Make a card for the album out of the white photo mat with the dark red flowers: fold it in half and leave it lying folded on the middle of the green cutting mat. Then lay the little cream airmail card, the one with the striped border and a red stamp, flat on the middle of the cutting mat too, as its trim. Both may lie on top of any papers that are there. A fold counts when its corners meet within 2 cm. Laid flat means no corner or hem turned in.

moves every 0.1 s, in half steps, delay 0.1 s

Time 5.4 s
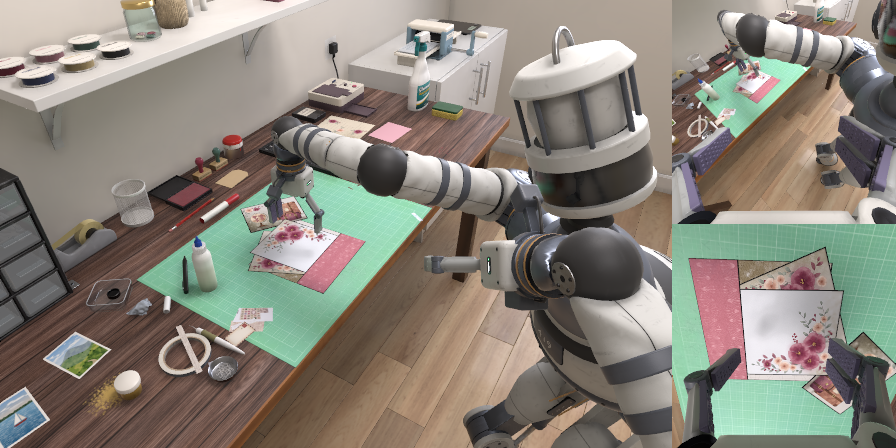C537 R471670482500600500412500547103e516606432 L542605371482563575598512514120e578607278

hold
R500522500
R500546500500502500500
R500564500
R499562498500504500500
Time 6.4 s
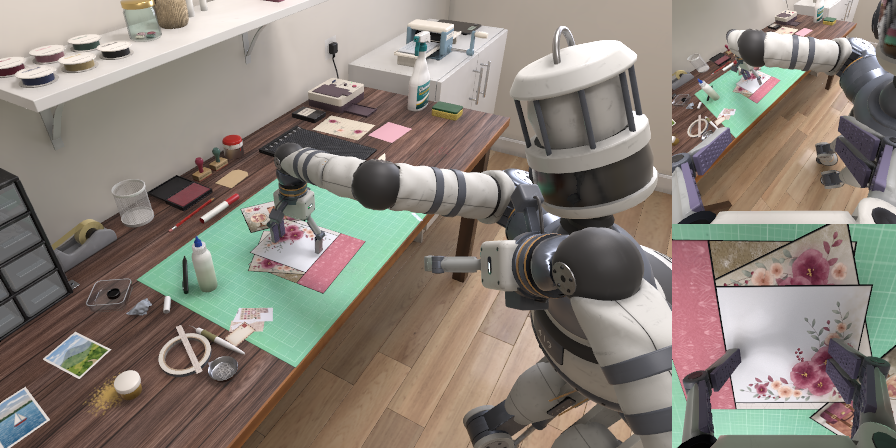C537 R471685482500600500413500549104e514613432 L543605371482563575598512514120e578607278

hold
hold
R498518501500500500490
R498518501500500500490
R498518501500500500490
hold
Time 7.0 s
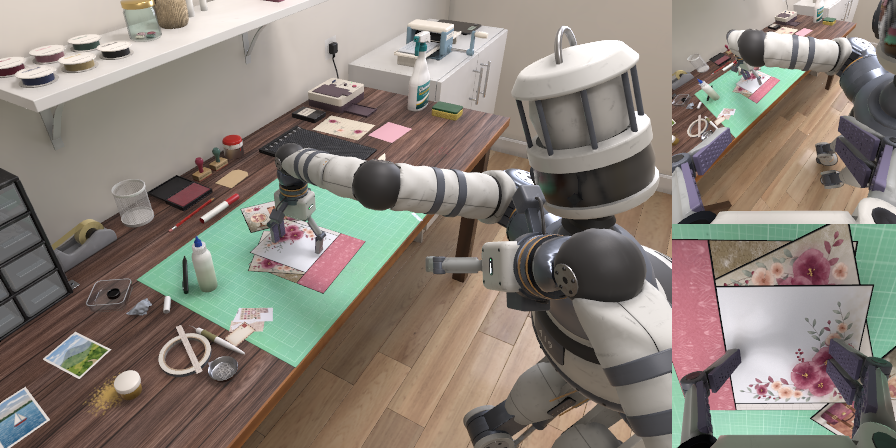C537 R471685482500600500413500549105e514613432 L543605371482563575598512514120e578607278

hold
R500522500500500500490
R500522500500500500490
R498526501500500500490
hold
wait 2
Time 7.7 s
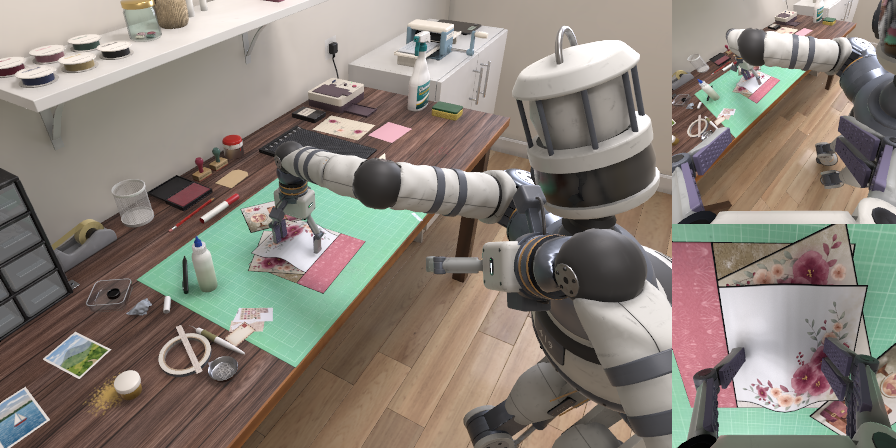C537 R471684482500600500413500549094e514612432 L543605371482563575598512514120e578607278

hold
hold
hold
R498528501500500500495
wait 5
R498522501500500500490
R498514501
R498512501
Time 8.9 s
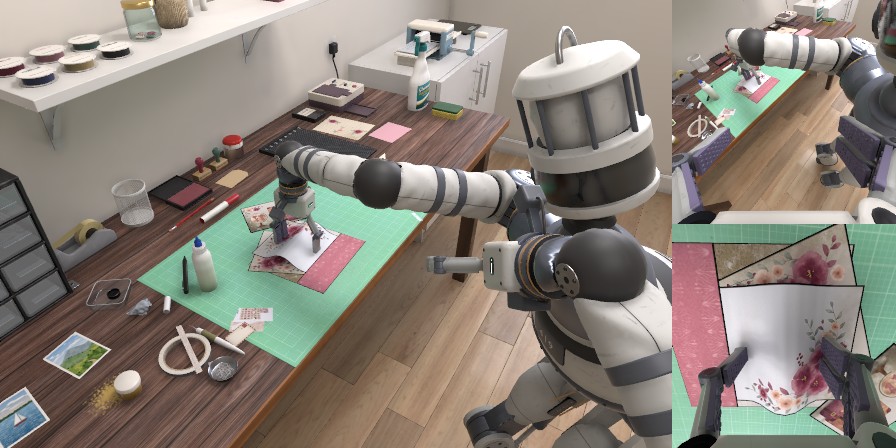C537 R471683482500600500413500548088e514612432 L543605371482563575598512514120e578607278

hold
R500512500500500500490
R500514500500500500490
R498514501500500500490
R498516501500500500490
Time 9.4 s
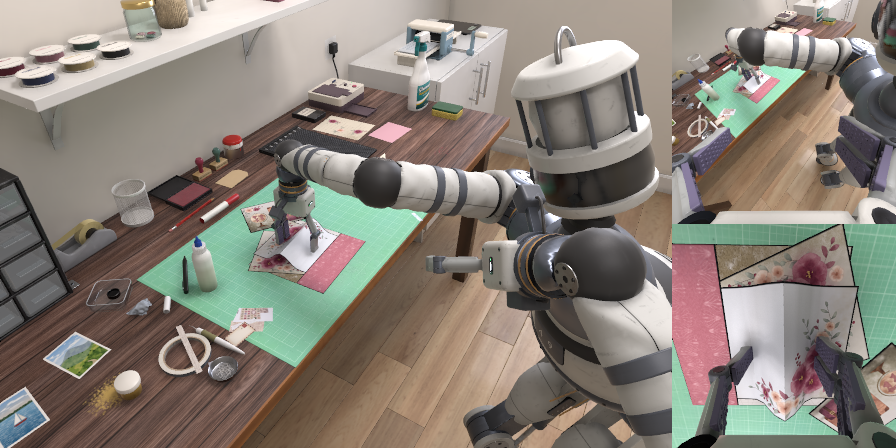C537 R471683482500600500412500548072e514612432 L543605371482563575598512514120e578607278

R498516501500500500490
hold
hold
R500504500500500500490
R500490500500500500490
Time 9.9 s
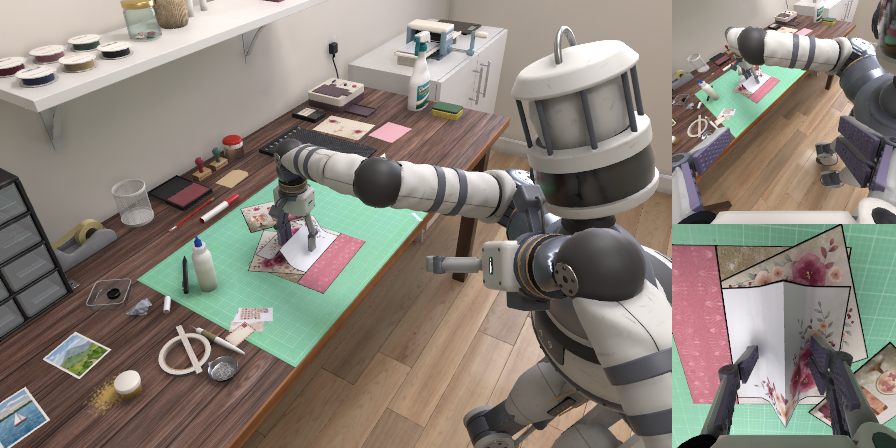C537 R471682482500600500412500548061e514611432 L543605371482563575598512514120e578607278

R498482501500500500490
R500476500500500500490
R500482500500500500494
R500490500
hold
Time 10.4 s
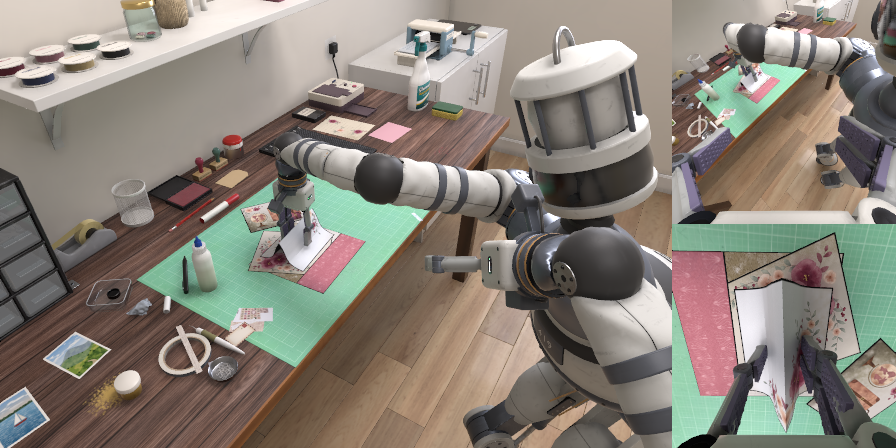C537 R471678482500600500412500548040e515609432 L543605371482563575598512514120e578607278

hold
R500500500
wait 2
R500492500500500500490
R500482500500500500490
R500476500500500500490
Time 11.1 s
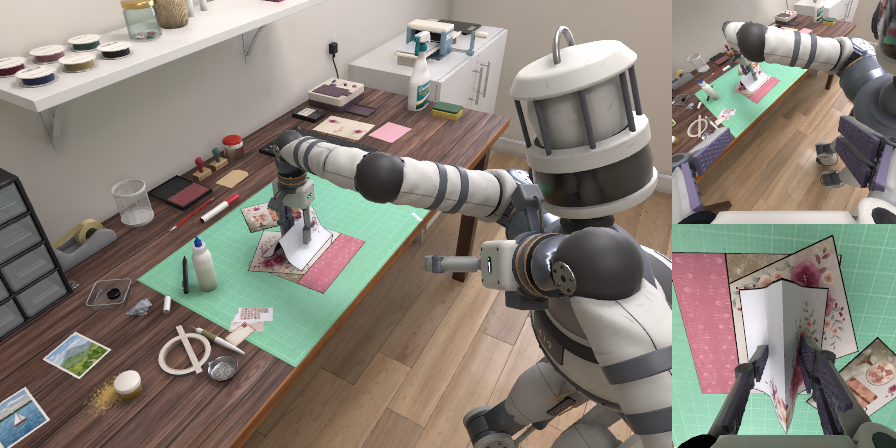C537 R471676482500600500412500548040e516608432 L542605371482563575598512514120e578607278

R500480500
R500484500500500500490
R500488500500500500490
R500488500500500500490
R500488500500500500490
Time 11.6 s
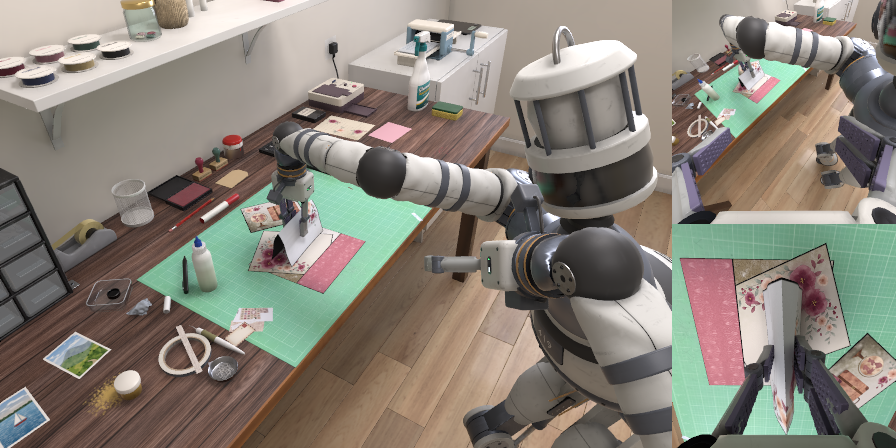C537 R471672482500600500412500548018e516606432 L543605371482563575598512514120e578607278

R500490500500500500491
R500496500499500498495
hold
hold
hold
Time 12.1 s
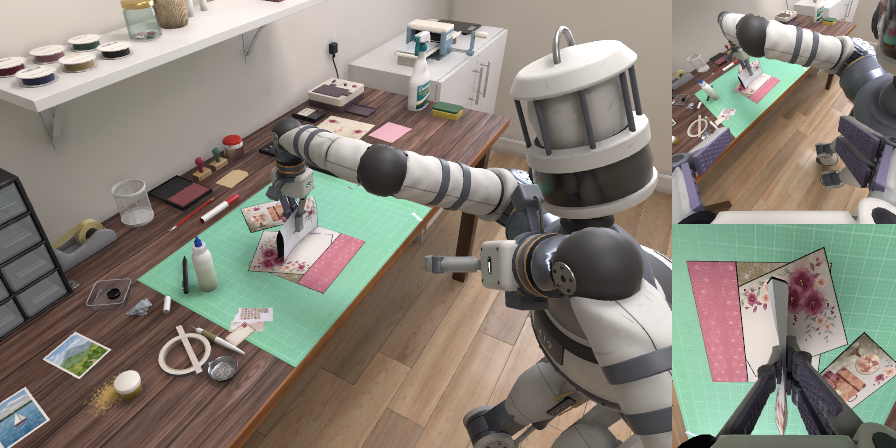C537 R471670482500600500412500548002e516606432 L542605371482563575598512514120e578607278

hold
Re508478509
Re512464519
R500500500501500502500e514458522
R497498499505500511500e521462499
R496498500512500523500
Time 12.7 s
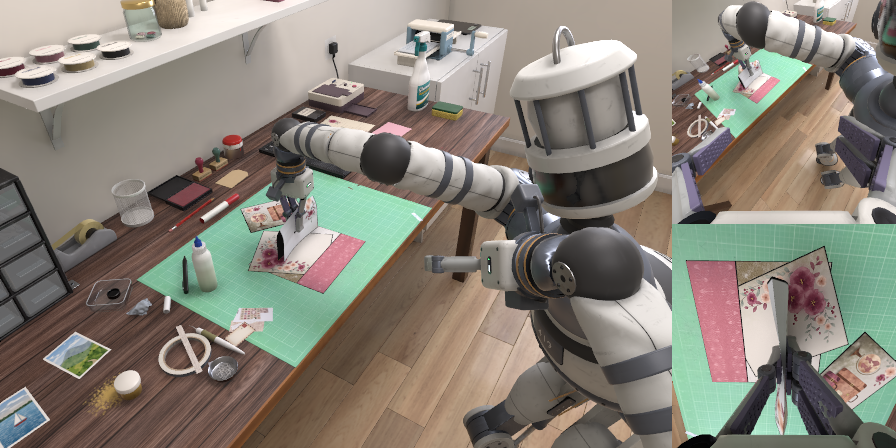C537 R471671482500600500412500548002e519599435 L543605371482563575598512514120e578607278

R496498500518500531500
R497498502520500535500
R497502502519500538500
R497504502519500538500
R495508503521500536500
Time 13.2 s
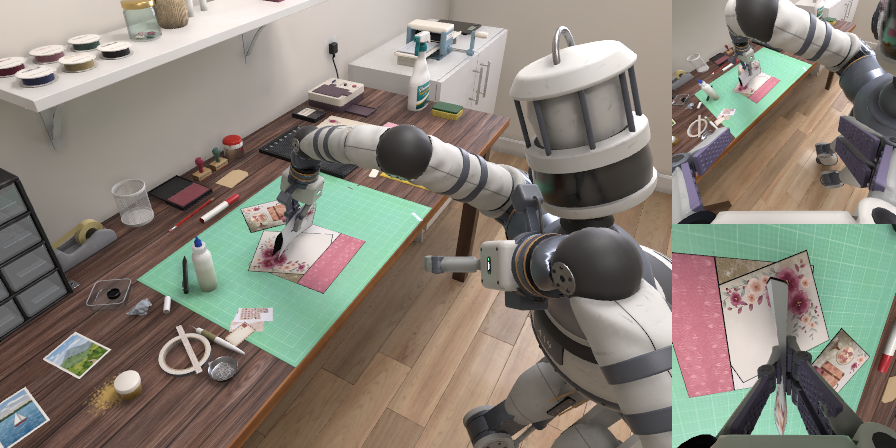C537 R470671482473595514417469546002e527593424 L542605371482563575598512514120e578607278

R495510503521500536500
R495514503518502531500
R498516504513502525500
R499514503509500513500e503496501
R501508502504500507500
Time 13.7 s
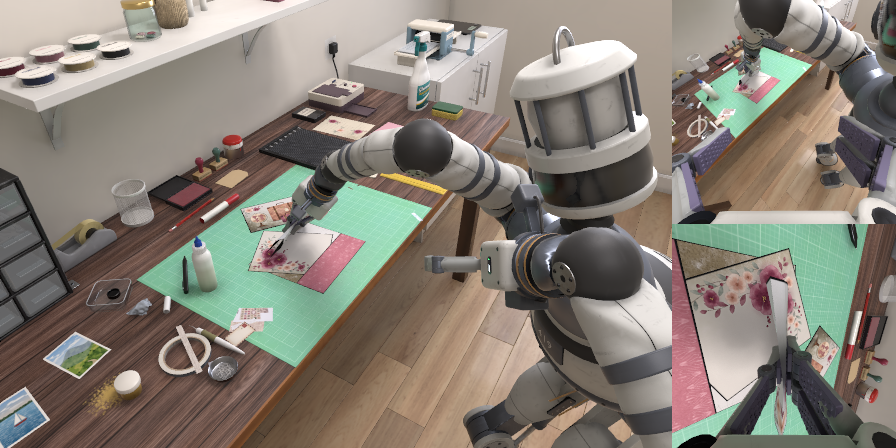C537 R469674483450582528428443540002e530590421 L543605371482563575598512514120e578607278

hold
hold
hold
R497500499500500500540
R499500498500500500540
R500500500500500500540
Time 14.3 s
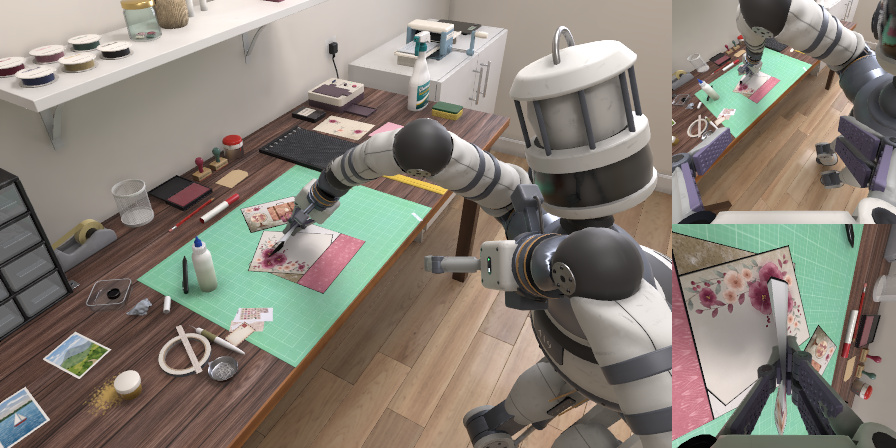C537 R469674483449581529429441539002e530590421 L542605371482563575598512514120e578607278

R500500500500500500540
R500500500500500500540
R500500500500500500540
R500500500500500500540
R500500500500500500540
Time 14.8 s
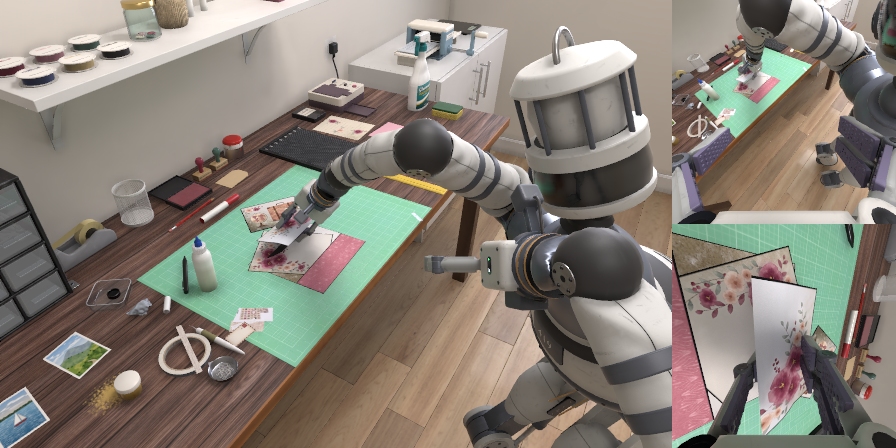C537 R469674483449581529429441539043e530589421 L542605371482563575598512514120e578607278

R500500500500500500540
R500500500500500500528
hold
hold
R502500499
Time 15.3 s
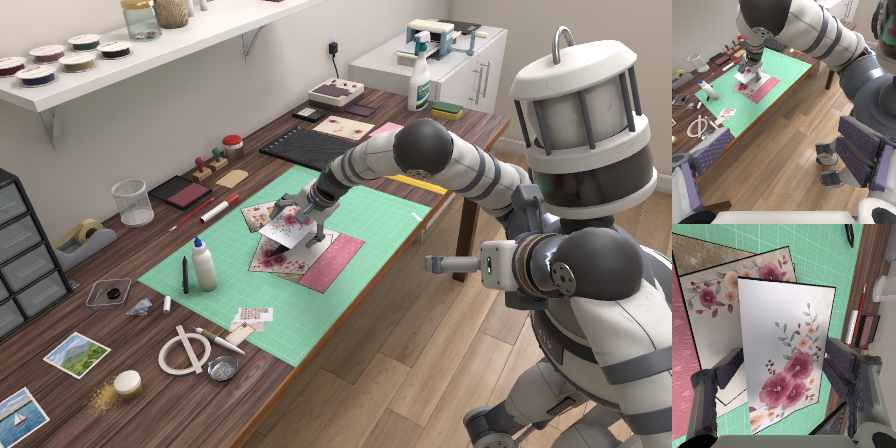C537 R469674483448581529429441539097e530589421 L542605371482563575598512514120e578607278

R511500495
R518500491
R525500487
R526498485498500497500
R530494483494500490500
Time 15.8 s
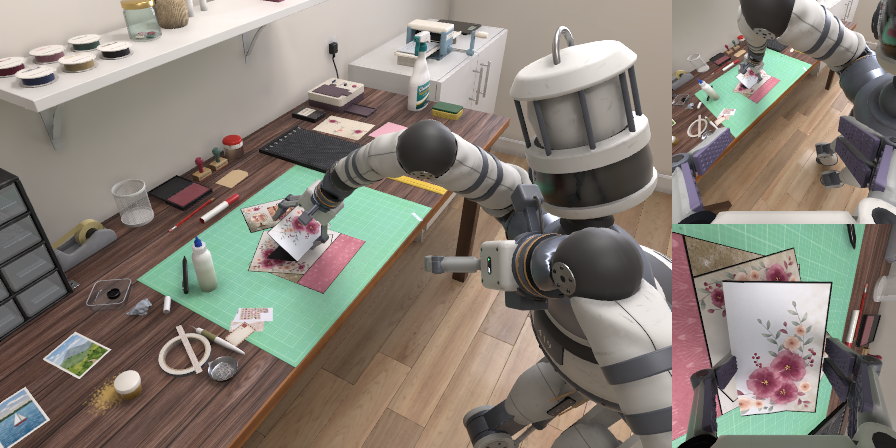C537 R473674481448581529429441539097e533589418 L542605371482563575598512514120e578607278

R527486483488498481500
R525474484484498472500
R525462487482500464500
R526456488481502460500
R525458491480502461500
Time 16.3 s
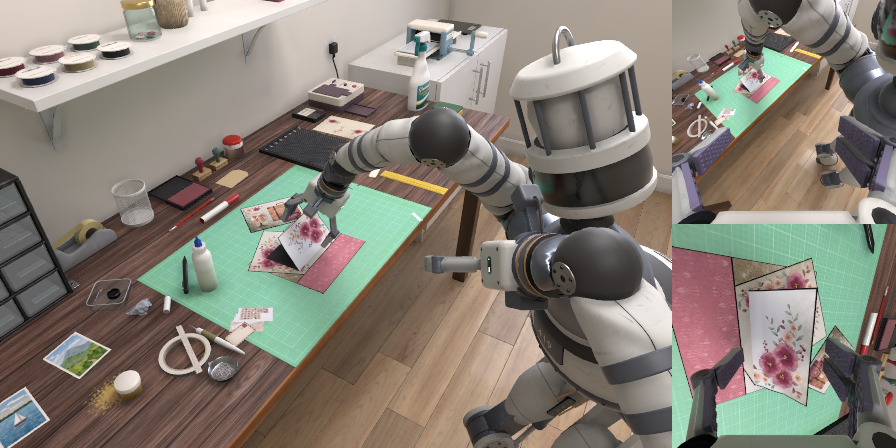C537 R479668477465592518420460544097e536585419 L542605371482563575598512514120e578607278

R523464492480500461500
R519472493481500462500
R515480493482500464500
R511490495485500469500
R507496500490500480500
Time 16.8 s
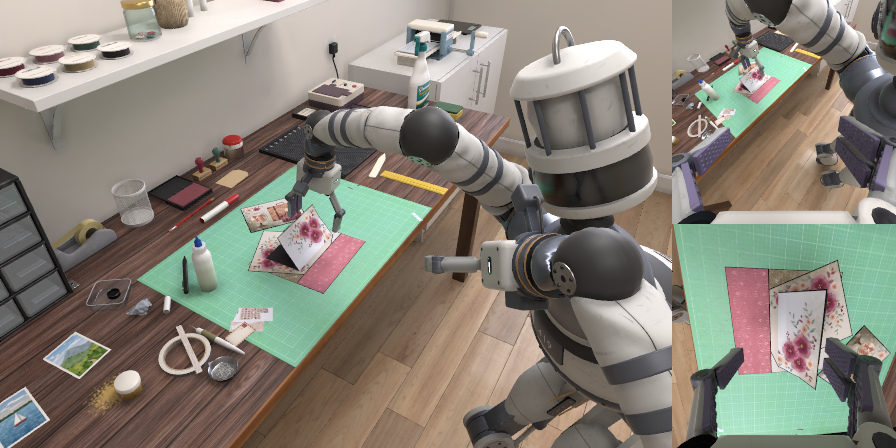C537 R483661475494600503413494548097e531587426 L542605371482563575598512514120e578607278

R503500501
hold
hold
R500500500500500500460
R500500500500500500460
R500500500500500500460
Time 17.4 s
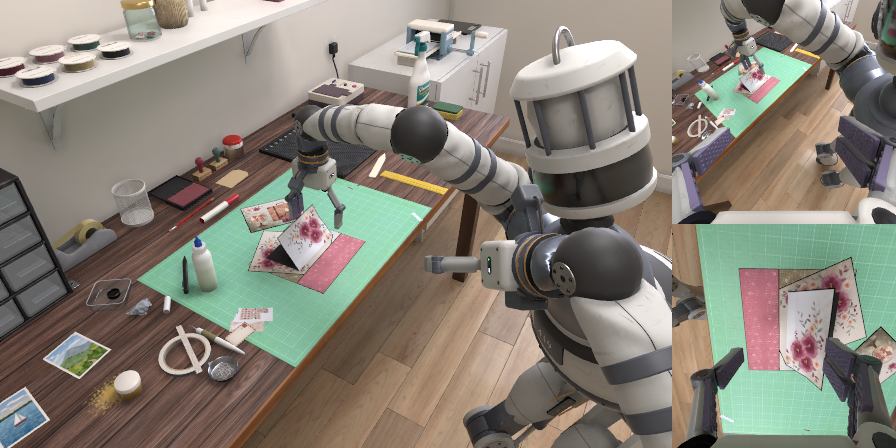C537 R484661475500600500413500548097e529587427 L542605371482563575598512514120e578607278

R500500500500500500460
R500500500500500500466
hold
hold
hold
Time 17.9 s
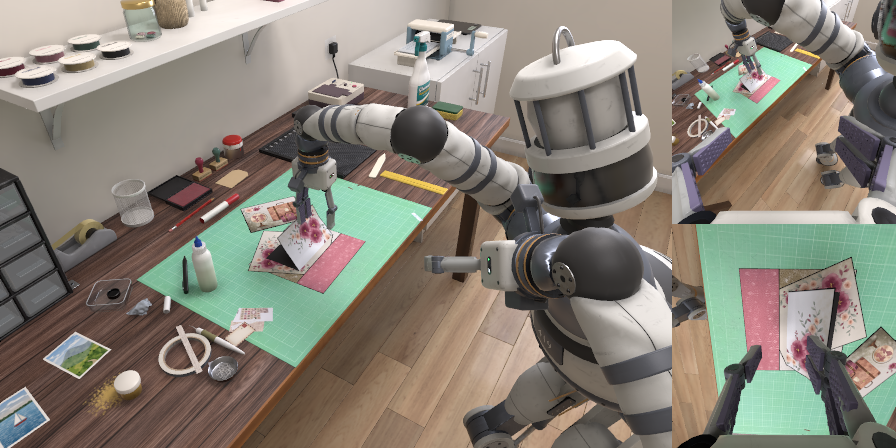C537 R484661475500600500413500548044e529587427 L542605371482563575598512514120e578607278

R502508499
R507536493500504500500
R509558492500506500500
R494556502
R477540512
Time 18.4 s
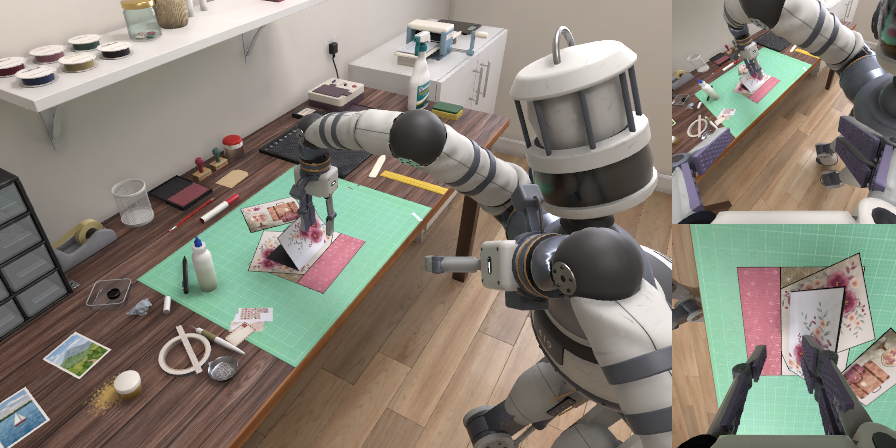C537 R485668474500600500414500551044e527590427 L542605371482563575598512514120e578607278

R469534518
R472536516
R480540513
R487538509
R492534505
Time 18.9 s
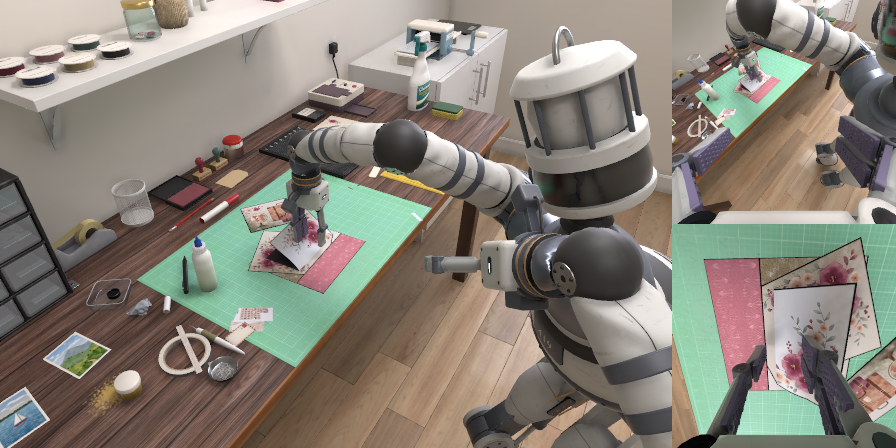C537 R479677477501600500414501551044e522596432 L542605371482563575598512514120e578607278

R496532500
R498532501
R500530500
R502526499
hold
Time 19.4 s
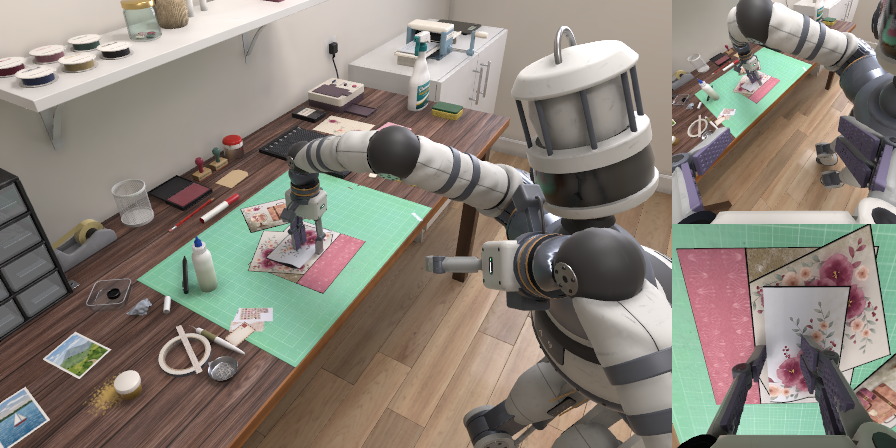C537 R478682478499600500414499551044e520598432 L543605371482563575598512514120e578607278

hold
hold
R502526499499502498476
hold
hold
R500526500
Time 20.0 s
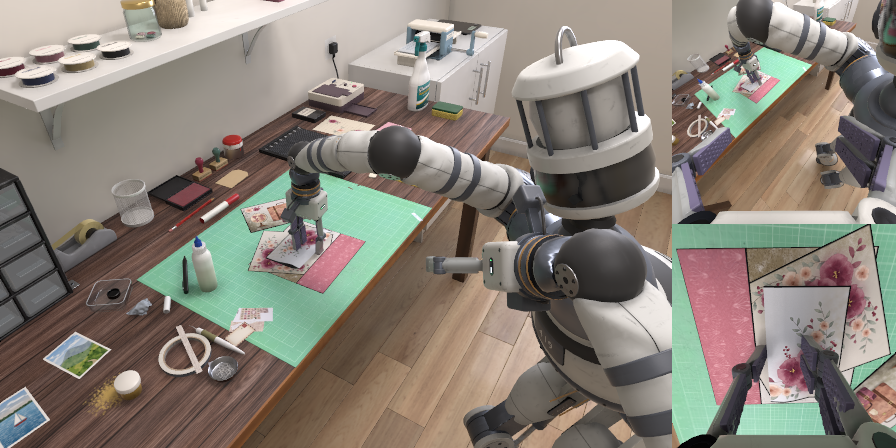C537 R478682478499600501414499551035e521598432 L543605371482563575598512514120e578607278

hold
hold
R498526501498500497500
hold
hold
hold
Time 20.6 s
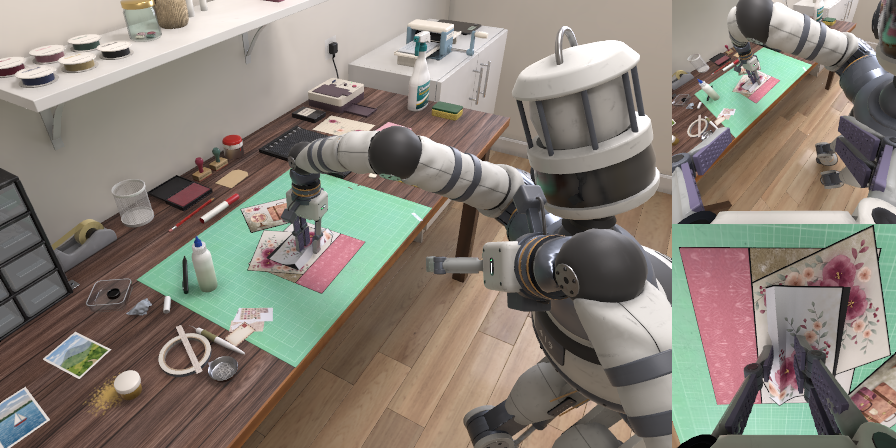C537 R478682477499600501414498551025e521598432 L543605371482563575598512514120e578607278

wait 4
R498510501498500497523
R498498501
R498494501
R500490500
R503478501
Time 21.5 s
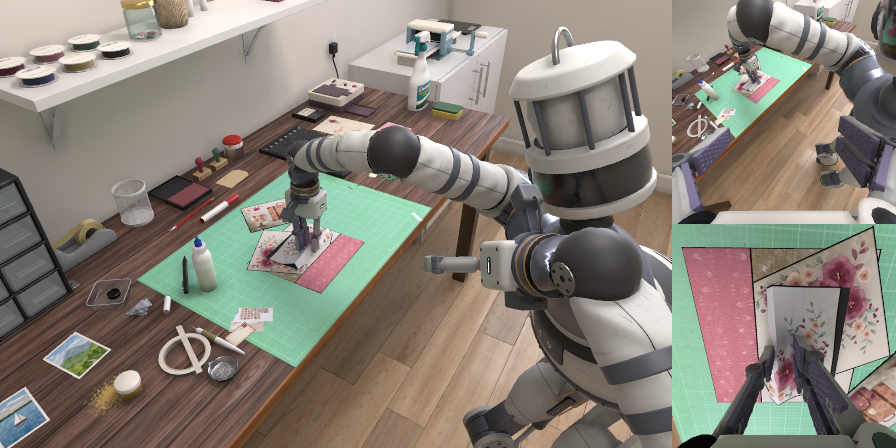C537 R478681477500600500414500551027e521597432 L542605371482563575598512514120e578607278

R499464498
R488446484
R471440466
R452458448
R443482441
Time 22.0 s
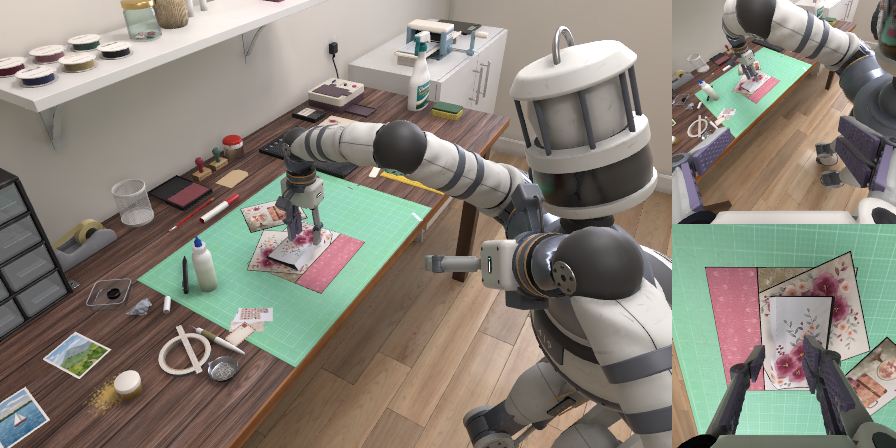C537 R475670474500600500414500551048e523595429 L543605371482563575598512514120e578607278

R458500456
R481502481
R496502498
hold
hold
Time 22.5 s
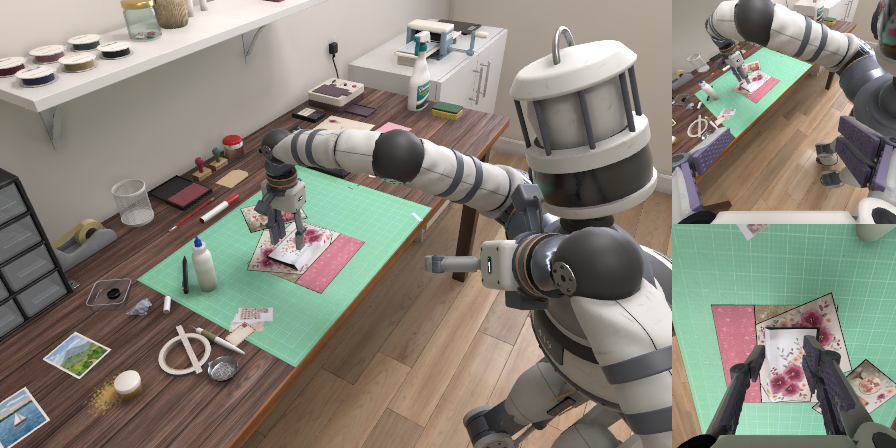C537 R468669467500600500414500551048e522597428 L543605371482563575598512514120e578607278

hold
R492498477489498505500 L477530508495502510460
R483494454478496510500 L452560514490502521460
R476494440473494513500 L433586522485502529460
R476494440473494513500 L427590523484502531500
R477494439470494512500 L425594524484502534460
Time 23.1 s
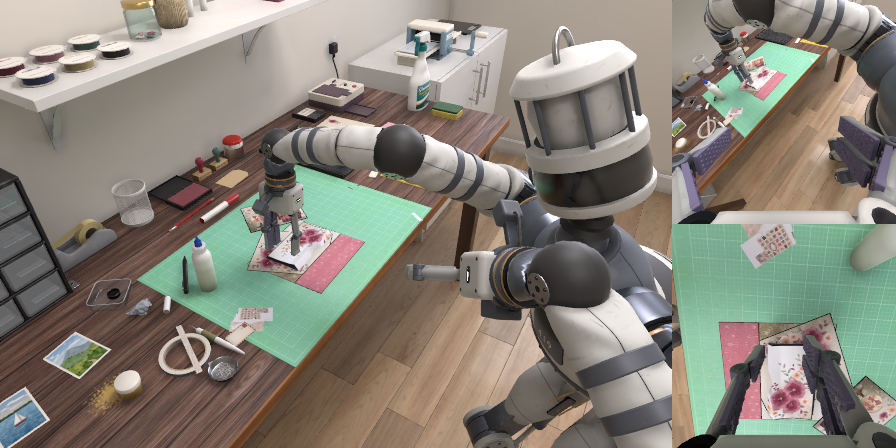C537 R464668458494599487412501548048e523595430 L533617374474565571596526511111e573610279

R477494439470494512500 L424596522482504535460
R476494437470492512500 L428596520482502535460
R476496437471492514500 L429598519482502535460
R476496437471494514500 L433600514483502537460
R477498439470494512500 L442600509483504537474
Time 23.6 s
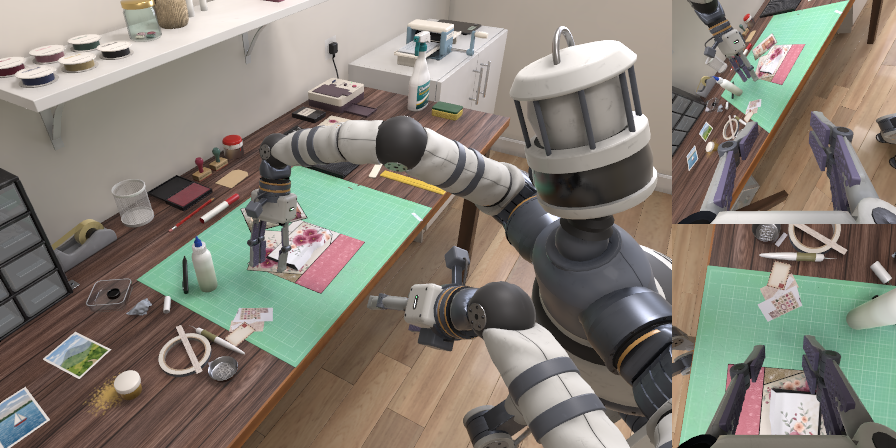C537 R458667443485592463410502543048e523593433 L516640380458565563585553503041e564615282

R477500439470494512500 L454594503482504538500e472546508
R477504439470494512500e497504514 L466586498482502538500e477552505
R477504439471494514500e491506523 L473584496480502539500e482560505
R476504437471494514500 L478584492480504539500e488568500
R477506439471494514500 L480584491482504538500
